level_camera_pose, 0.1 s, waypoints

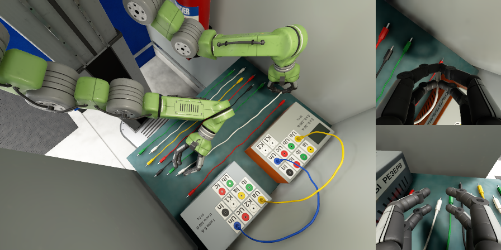R -58 692 50, -54 47 -70, -79 0 61, 27, tips 18 -22 147, 18 22 147, -18 22 147, -18 -21 147. L 328 635 349, 36 93 -1, 90 -35 -25, 0, tips 18 5 143, 18 -4 141, -18 -9 144, -18 7 144. Base. Camera 746, -6 95 30, 100 6 0
R485673263446547430421500561027t500500500i500500500m500500500r500500500 L582659337536593499590465475000t500500500i500500500m500500500r500500500 B500500500

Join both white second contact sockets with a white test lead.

R486677261445547430421500562017t500506500i500495500m500496500r500506500 L582659337537593499590464474000t500469476i500541464m500547459r500454458 B501500500
